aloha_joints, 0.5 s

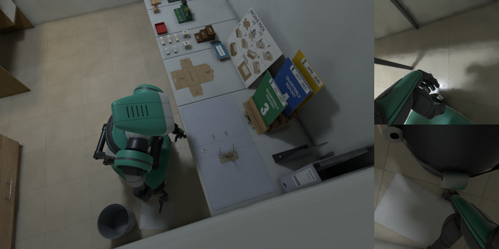R joints 30 25 -67 38 13 -32 -36, 208 -373 82, -4 -79 -61, -6 61 -79, 96, tips 15 -36 106, 21 130 107, 4 130 109, -13 131 104, -31 125 83. L joints -10 16 -21 128 -13 -84 87, 300 148 365, -22 -37 -90, -46 -77 43, 41, tips 15 -19 125, 21 -75 125, 4 -75 125, -12 -75 122, -27 -77 109. Torso joints 12. Base. Camera 499 -442 1922, -8 42 -90, 99 12 -3
[-0.171, 0.284, -0.367, 2.228, -0.229, -1.468, 1.515, 0.43, 0.015, -0.019, 0.125, 0.021, -0.075, 0.125, 0.004, -0.075, 0.125, -0.012, -0.075, 0.122, -0.027, -0.077, 0.109, 0.528, 0.428, -1.162, 0.668, 0.234, -0.566, -0.629, 1.00, 0.015, -0.036, 0.106, 0.021, 0.130, 0.107, 0.004, 0.130, 0.109, -0.013, 0.131, 0.104, -0.031, 0.125, 0.083, 0.012, 0.000, 0.000, 0.000]

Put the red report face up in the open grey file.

[-0.173, 0.285, -0.368, 2.231, -0.231, -1.467, 1.517, 0.42, 0.015, -0.019, 0.124, 0.021, -0.075, 0.125, 0.004, -0.075, 0.125, -0.012, -0.075, 0.122, -0.027, -0.077, 0.109, 0.526, 0.430, -1.162, 0.672, 0.231, -0.566, -0.626, 1.00, 0.014, -0.036, 0.106, 0.021, 0.130, 0.107, 0.005, 0.130, 0.109, -0.013, 0.131, 0.104, -0.031, 0.126, 0.083, 0.012, 0.042, 0.006, 0.015]
